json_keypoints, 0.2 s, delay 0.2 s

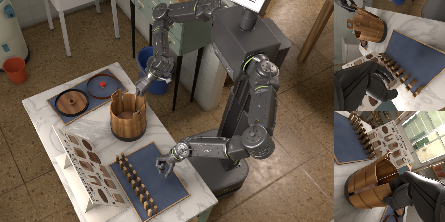R 462 -144 206, 15 -22 -96, 91 42 5, 2, tips 12 31 104, 20 45 106, 5 45 105, -9 36 47, -18 36 43. L 519 311 225, 41 48 -78, -26 88 40, 21, tips 13 -22 104, 20 -56 106, 5 -56 105, -9 -34 55, -18 -33 50. Base. Camera 836 906 1637, -26 -52 -82, -92 38 6
{"right": {"points": [443.5, -118.4, 322.1, 451.6, -149.0, 205.8, 471.5, -139.9, 206.9], "thumb": [12.4, 30.8, 104.0], "index": [20.0, 45.0, 105.7], "middle": [4.7, 45.5, 104.7], "ring": [-8.6, 36.1, 46.6], "little": [-18.3, 35.7, 42.7]}, "left": {"points": [470.0, 253.9, 317.8, 514.2, 329.0, 232.7, 524.7, 293.0, 216.3], "thumb": [12.6, -22.4, 104.2], "index": [19.8, -55.6, 105.5], "middle": [5.3, -56.2, 104.9], "ring": [-8.6, -33.9, 55.2], "little": [-18.0, -32.7, 50.1]}, "base": [0.0, 0.0, 0.000]}

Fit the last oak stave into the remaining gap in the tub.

{"right": {"points": [452.3, -116.0, 318.2, 460.6, -145.5, 201.7, 478.8, -137.1, 202.7], "thumb": [18.5, 66.2, 82.5], "index": [14.6, 23.8, 94.4], "middle": [4.0, 28.5, 93.8], "ring": [-8.8, 36.3, 46.3], "little": [-17.9, 35.7, 42.6]}, "left": {"points": [469.9, 254.0, 317.8, 514.1, 329.2, 232.8, 524.7, 292.9, 216.2], "thumb": [12.7, -21.6, 104.8], "ring": [-8.6, -34.0, 54.8], "little": [-17.3, -32.5, 49.4]}}
